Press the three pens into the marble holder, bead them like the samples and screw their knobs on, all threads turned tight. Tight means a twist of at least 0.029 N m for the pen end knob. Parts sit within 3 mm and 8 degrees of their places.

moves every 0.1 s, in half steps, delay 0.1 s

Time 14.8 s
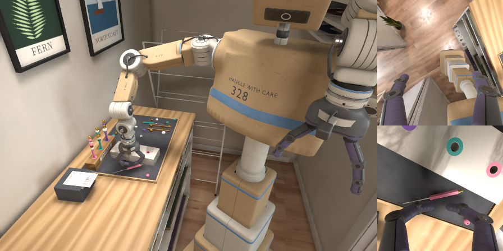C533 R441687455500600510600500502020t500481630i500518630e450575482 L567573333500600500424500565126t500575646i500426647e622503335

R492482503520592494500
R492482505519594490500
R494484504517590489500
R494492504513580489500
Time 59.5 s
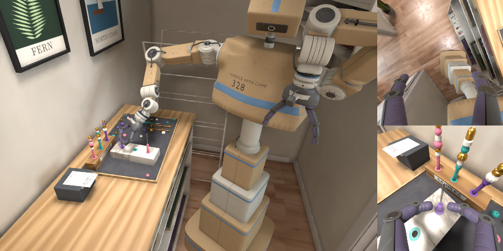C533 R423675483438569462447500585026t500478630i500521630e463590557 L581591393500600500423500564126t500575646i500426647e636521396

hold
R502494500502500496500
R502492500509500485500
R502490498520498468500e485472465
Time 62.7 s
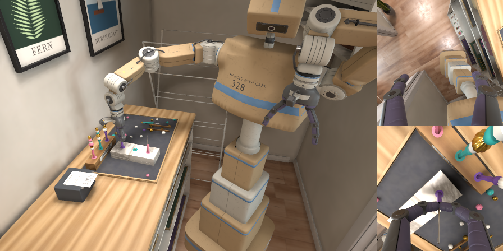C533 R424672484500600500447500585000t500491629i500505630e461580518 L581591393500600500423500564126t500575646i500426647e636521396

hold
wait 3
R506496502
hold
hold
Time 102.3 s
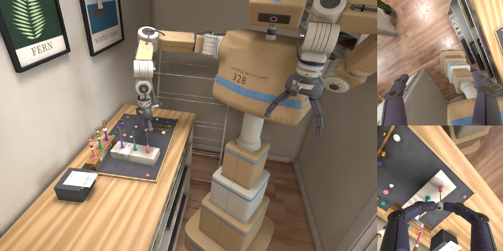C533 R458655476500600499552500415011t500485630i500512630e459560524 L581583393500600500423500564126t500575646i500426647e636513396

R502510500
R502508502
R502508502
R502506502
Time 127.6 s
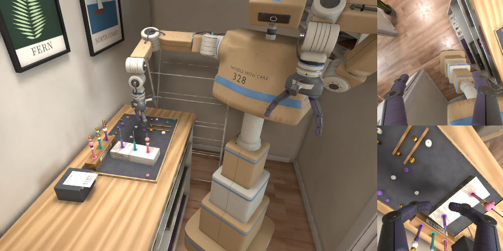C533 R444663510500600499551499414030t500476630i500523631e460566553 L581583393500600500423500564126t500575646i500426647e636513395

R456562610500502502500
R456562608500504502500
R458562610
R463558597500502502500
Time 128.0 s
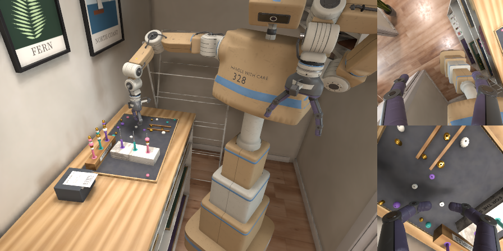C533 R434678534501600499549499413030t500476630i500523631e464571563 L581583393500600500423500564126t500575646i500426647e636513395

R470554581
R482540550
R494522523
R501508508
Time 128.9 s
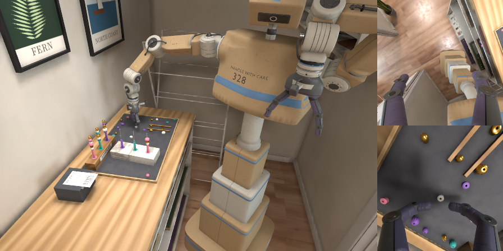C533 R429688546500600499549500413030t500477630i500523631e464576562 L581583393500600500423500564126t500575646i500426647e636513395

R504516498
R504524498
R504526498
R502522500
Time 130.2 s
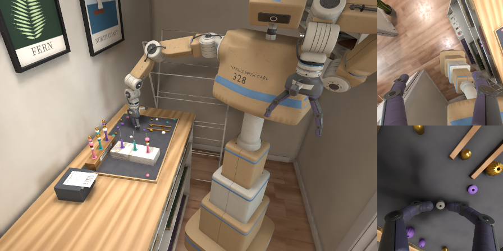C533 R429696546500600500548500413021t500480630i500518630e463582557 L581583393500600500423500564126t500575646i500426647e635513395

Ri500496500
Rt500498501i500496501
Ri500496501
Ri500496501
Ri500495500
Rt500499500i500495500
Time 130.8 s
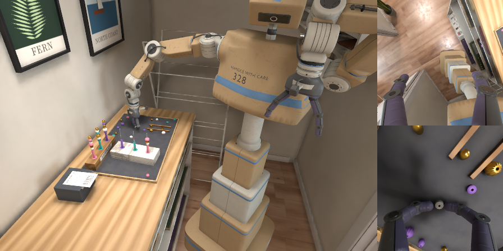C533 R429696546500600499549500413018t500479630i500514631e463582557 L581583393500600500423500564126t500575646i500426647e635513395

Ri500495500
Ri500495500
hold
Ri500495501
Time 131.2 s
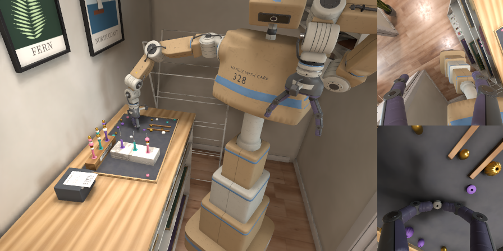C533 R429696546500600499549499413014t500479629i500509630e463582557 L581583393500600500423500564126t500575646i500426647e635513396

hold
Rt500504500i500498499
Rt500506499i500497498
hold
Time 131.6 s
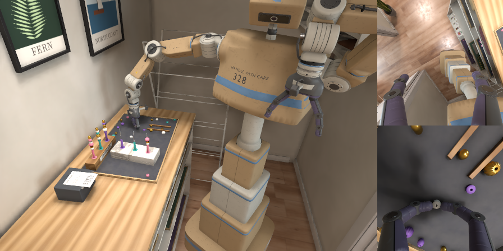C533 R429696546500600499548500413011t500480630i500508630e463582557 L581583393500600500423500564126t500575646i500426647e635513395

R504494502i500496498
R504484500
R503466486e501486512
R503444464e499478512
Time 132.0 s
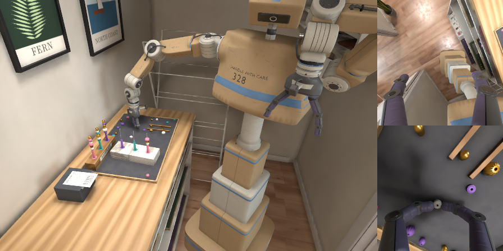C533 R429693545500600499549500413011t500481630i500508630e463580559 L581583393500600500423500564126t500575646i500426647e636513396

R505432437
R505428409
R505426391502498500500
R505426385
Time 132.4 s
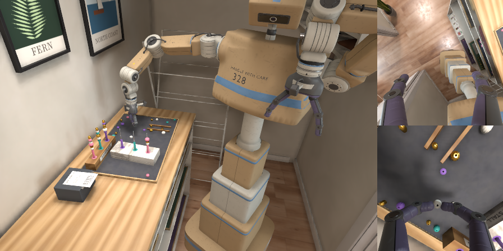C533 R429678526499600500549500413011t500481630i500508630e462574556 L581583393500600500423500564126t500575646i500426647e636513396

R513428385500498498500
R527430390500498498500i500495498e487470433
R548436396500498500500
R569442402500498500500i500496498
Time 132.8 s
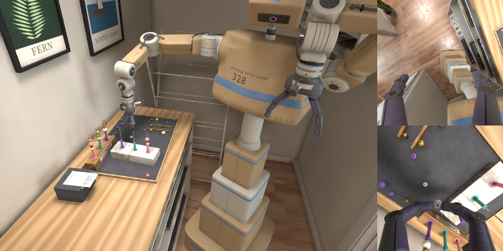C533 R435663502499600500550500414010t500481630i500508630e459568544 L581583393500600500423500564126t500575646i500426647e636513396

R583446405500498500500e495476442
R591446407500498498500i500495498e499464432
R582458421500498498500e503466434
R565474439e505480441
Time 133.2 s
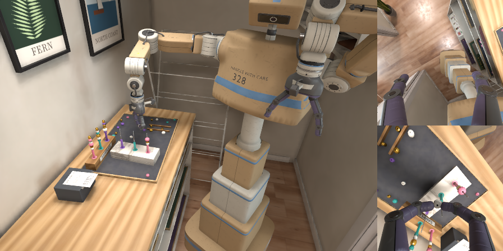C533 R452653482499600500552500414010t500481630i500508631e459561531 L581583393500600500423500564126t500575646i500426647e636513396

R545490458500498498500i500496498
R523502482i500497499
R508506495
hold
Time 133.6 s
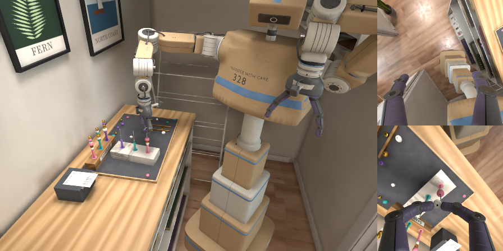C533 R458653476500600500552500415011t500481630i500508631e459561525 L581583393500600500423500564126t500575646i500426647e636514396

Ri500496498
hold
hold
R506502496
R507508491
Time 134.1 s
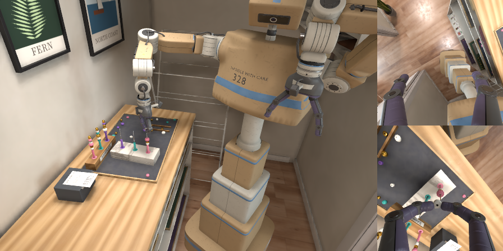C533 R458653476500600500552500415011t500481630i500508631e459562525 L581583393500600500423500564126t500575646i500426647e636514396

R506510494
R502512500
R502510504
R502508502
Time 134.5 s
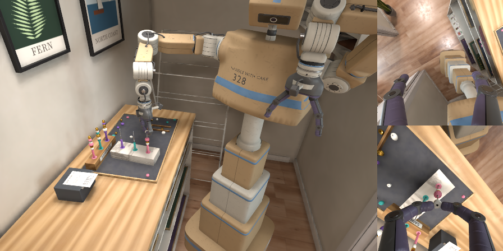C533 R459656475500600500552500415011t500481630i500508631e459563523 L581583393500600500423500564126t500575646i500426647e636514396

R502508502
R502506502
hold
hold
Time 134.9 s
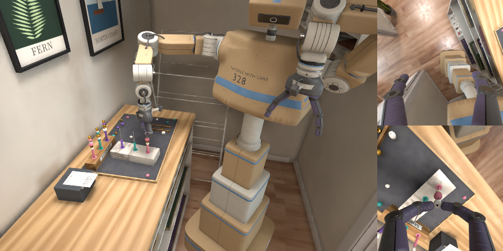C533 R458658475500600500552500415011t500481630i500508631e459564523 L581583393500600500423500564126t500575646i500426647e636514396

hold
Rt500501500i500498499
Rt500499500i500499500
Rt500498500i500502500
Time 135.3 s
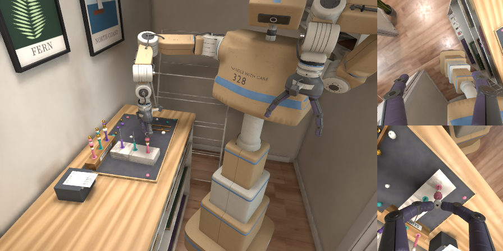C533 R458658475500600500552500415011t500481630i500509631e459564523 L581583393500600500423500564126t500575646i500426647e636514396

Rt500496500i500504500
Rt500493499i500513499
Rt500496499i500511499
Rt500502500
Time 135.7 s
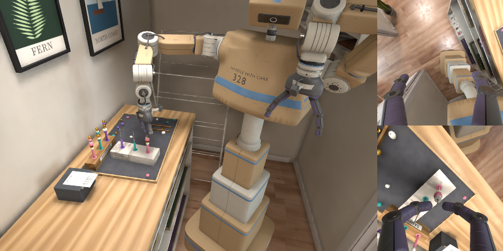C533 R458658475500600500552500415024t500475630i500516631e459564523 L581583393500600500423500564126t500575646i500426647e636514396

hold
Rt500504500i500501500
hold
R504492498t500501500
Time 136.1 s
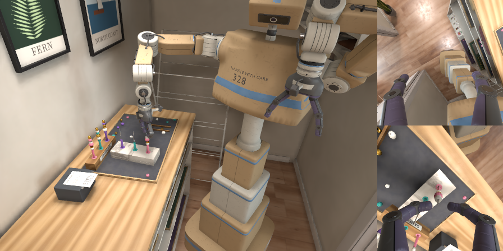C533 R458658475500600500552500415026t500478630i500521630e459564523 L581583393500600500423500564126t500575646i500426647e636514396

R504482494500498500500
R504478476500492500500
R508478447500484502500
R510500427500476502500
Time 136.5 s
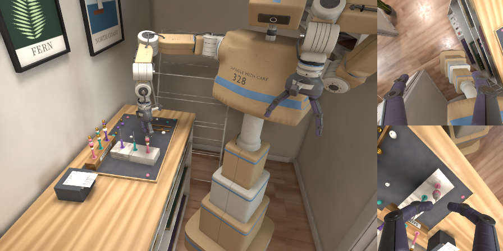C533 R459655472500600500555500416025t500479630i500521630e460563521 L581583393500600500423500564126t500575646i500426647e636514396

R510536419500470500500
R510572423500466500500
R509598435498466502500
R506606447498468502500
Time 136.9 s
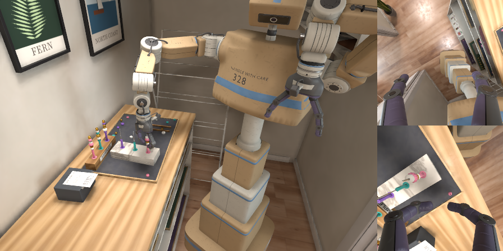C533 R461666454500600500573500432025t500479630i500521630e469572498 L581583392500600500423500564126t500575646i500426647e636514396

R505602458498470502500
R504580472498478502500
R503550486498488502500
R502524494
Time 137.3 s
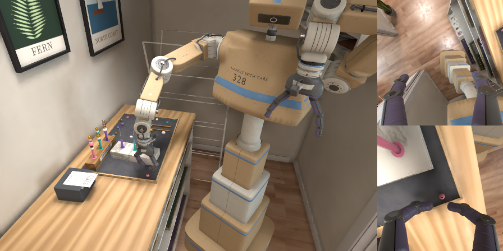C533 R461686445500600500585500447025t500479630i500521630e480585487 L581583393500600500423500564126t500575646i500426647e636514396

R502508500498498502500
R502500504
hold
hold
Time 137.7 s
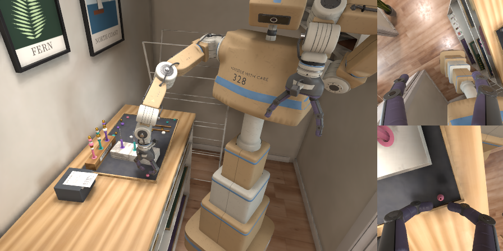C533 R461688444499600500586500449025t500479630i500521630e481586486 L581583393500600500423500564126t500575646i500426647e636514396

hold
hold
R503496508
hold
hold
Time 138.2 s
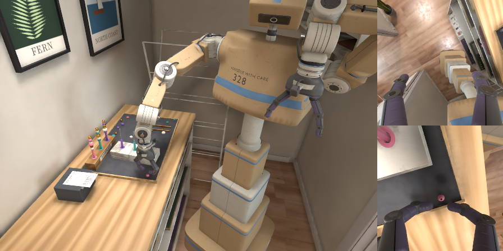C533 R461688445499600500586500448025t500479630i500521630e480586487 L581583393500600500423500564126t500575646i500426647e636514396

hold
R502510504
R500520504
R502520504
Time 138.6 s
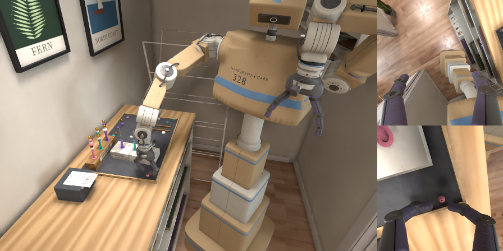C533 R461690445500600500586500448025t500479630i500521630e482589486 L581583393500600500423500564126t500575646i500426647e636514396

R502518504
R502516504
R502514506
R500506506
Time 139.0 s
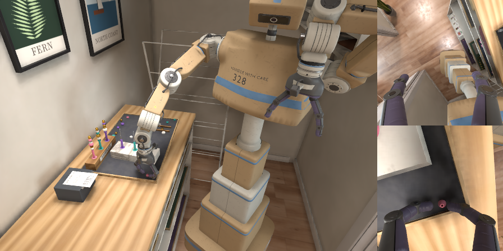C533 R461695445500600500586500449025t500479630i500521630e487593484 L581583393500600500423500564126t500575646i500426647e636514396

R497500508
R495498510
R495496510
R493494511
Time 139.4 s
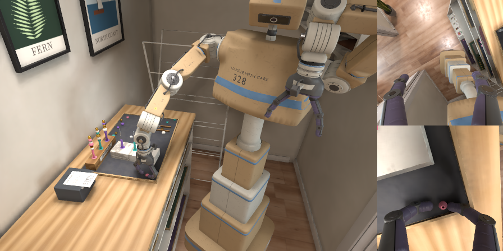C533 R459695446499600500586500449025t500479630i500521630e487594484 L581583393500600500423500564126t500575646i500426647e636514396

R493490511
R499480508
R504470504
R504464504
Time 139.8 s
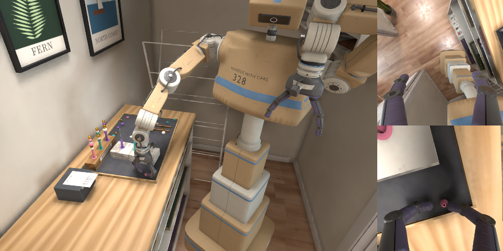C533 R458692446499600500586501449025t500479630i500521630e483591486 L581583393500600500423500564126t500575646i500426647e636514396

R502466506
R502478506
hold
hold
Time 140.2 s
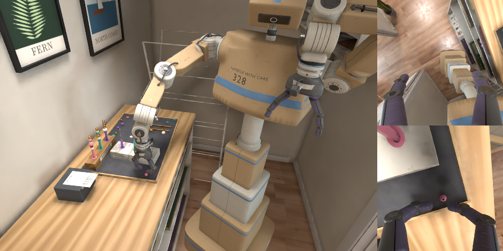C533 R458688446499600500586500449025t500479630i500521630e480587488 L581583393500600500423500564126t500575646i500426647e636514396

hold
R504492504500494500500t500501499i500498499
R506488504500488500500t500502499i500496498
R508490501500484500500t500501500i500498500
R510496501500484500500t500502499i500497499
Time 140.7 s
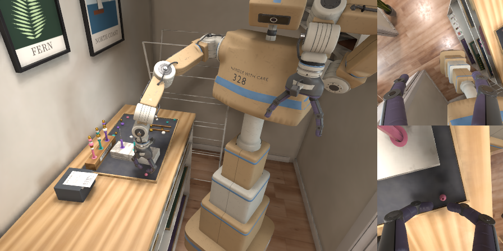C533 R459687446499600500589501454022t500480629i500519629e479586488 L581583393500600500423500564126t500575646i500426647e636514396

R508500501500488500500t500500501i500501501
R504504502t500499501
Rt500499501
hold
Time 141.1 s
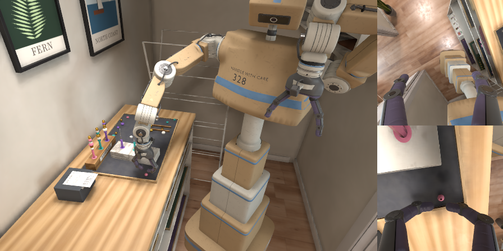C533 R460688445499600500592501460022t500480630i500519630e480586487 L581583393500600500423500564126t500575646i500426647e636514396

hold
R502506504
R504516504
R504524504
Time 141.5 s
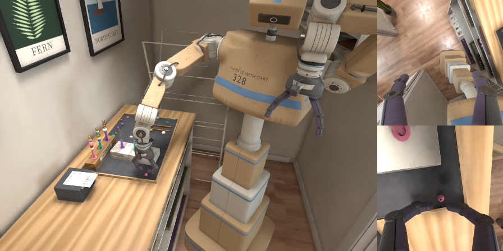C533 R460690446499600500592501460022t500480630i500519630e482588486 L581583393500600500423500564126t500575646i500426647e636514396

R502526506
R502522504
R504512504
hold
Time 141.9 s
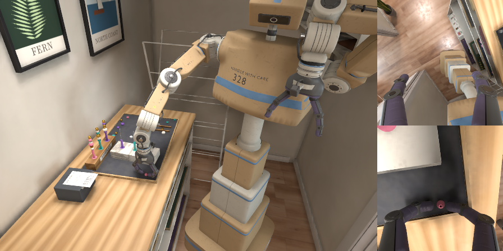C533 R460695445500600500592500460022t500480630i500519630e487594484 L581583393500600500423500564126t500575646i500426647e636514396

R502498504
hold
hold
Rt500505500i500496500
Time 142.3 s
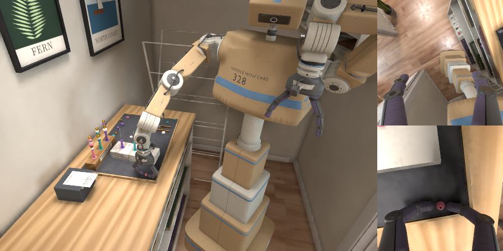C533 R460696445499600500592501460022t500480630i500519630e487594484 L581583393500600500423500564126t500575646i500426647e636514396

hold
Rt500505500i500496500
Rt500503500i500496500
Ri500496500
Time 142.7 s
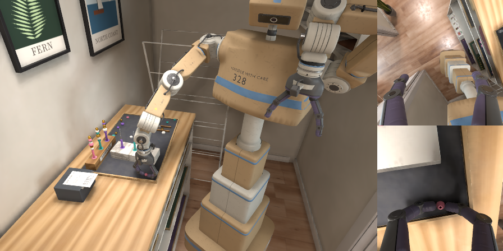C533 R460696445499600500592501460014t500485630i500515630e487594484 L581583393500600500423500564126t500575646i500426647e636514396

Rt500498500i500499500
Rt500500499i500497499
Ri500497498
Rt500503499i500496499
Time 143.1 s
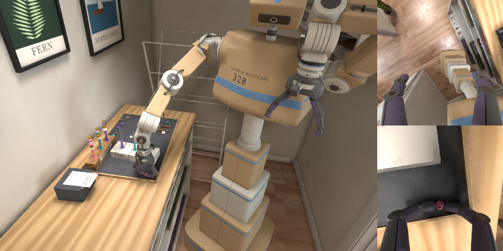C533 R460696445499600500592501460012t500485630i500514630e487594484 L581583393500600500423500564126t500575646i500426647e636514396

R503486508i500497499
R503470508500502500500
R502442506500508498500
R504414504500516498500i500496498
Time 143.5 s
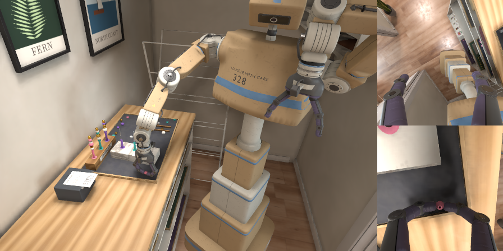C533 R460690445500600500590500457011t500486630i500513630e481588487 L581583393500600500423500564126t500575646i500426647e636514396

R505392510500526500500
R504378520500534500500
R500390546500538498500
R498406574502540498500e452440578
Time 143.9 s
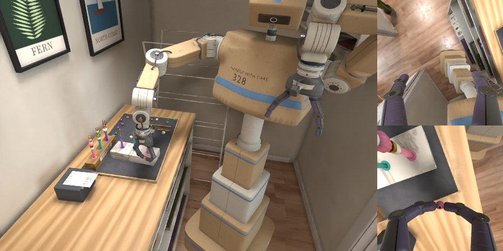C533 R460666450499600499578500437011t500486630i500513630e468572499 L581583393500600500423500564126t500575646i500426647e636514396

R496422599502540498500e453440592
R495434613502540498500e464444601
R498458600502534498500e477462586
R500478574502524498500
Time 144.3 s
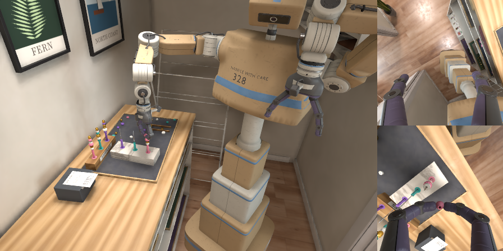C533 R458653469499600499560500420011t500486630i500513630e461563516 L581583393500600500423500564126t500575646i500426647e636513396

R501494542502514498500
R501504516
hold
hold
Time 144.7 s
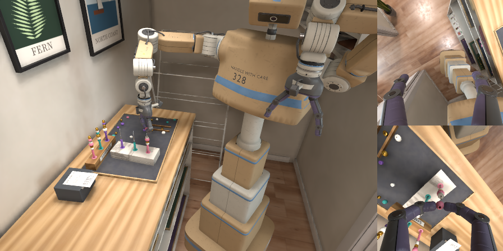C533 R458653476499600499553500415011t500486630i500513630e459561526 L581583393500600500423500564126t500575646i500426647e636513395

R504496502502500500500
hold
R502498502
hold
R502504498
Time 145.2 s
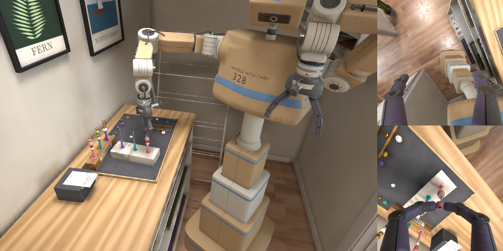C533 R458653477500600500552500415011t500486630i500513630e459561525 L581583393500600500423500564126t500575646i500426647e636513395

R504508496
R504510498
R502510500
R502510502
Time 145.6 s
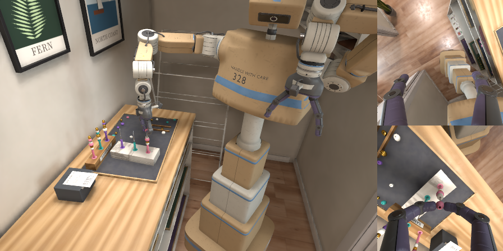C533 R458655476500600500553500415011t500486630i500513630e459562524 L581583393500600500423500564126t500575646i500426647e636513395

R502508502
R502508502498500500500
R504506502
R504502502
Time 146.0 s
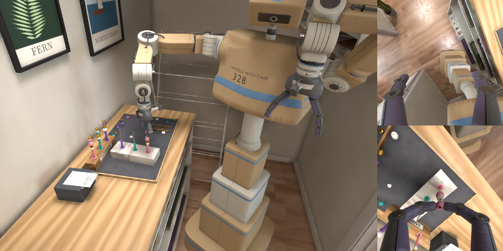C533 R458658476500600500553500415011t500486630i500513630e459564524 L581583393500600500423500564126t500575646i500426647e636513396

hold
hold
hold
hold
R502496500
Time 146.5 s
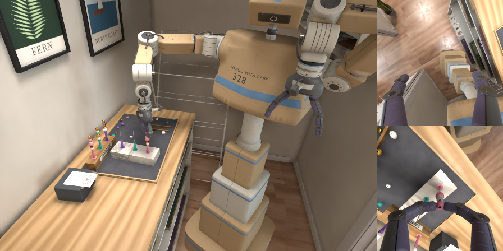C533 R458658476500600499553500415011t500486630i500513630e459564524 L581583393500600500423500564126t500575646i500426647e636513395

hold
hold
R502498500
hold
Ri500497499
